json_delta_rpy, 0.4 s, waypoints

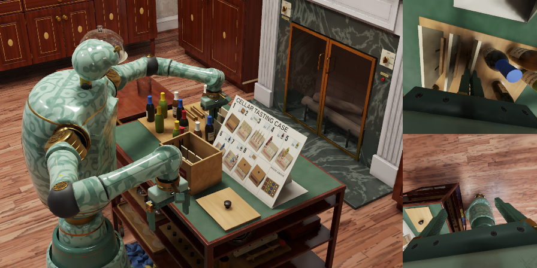R 420 -382 1040, 0 0 -100, -72 -70 0, 110. L 481 518 868, 0 0 -100, -80 -60 1, 4. Base. Camera 635 -1608 2072, -8 85 -51, 100 10 0

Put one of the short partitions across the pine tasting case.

{"right": {"position": {"x": -0.1, "y": -0.3, "z": -1.0}, "rotation": {"roll": -0.4, "pitch": 0.1, "yaw": 0.5}}, "left": {"position": {"x": 0.5, "y": -0.4, "z": 16.0}, "rotation": {"roll": 0.0, "pitch": -0.1, "yaw": 0.1}, "grip": 0.00}}
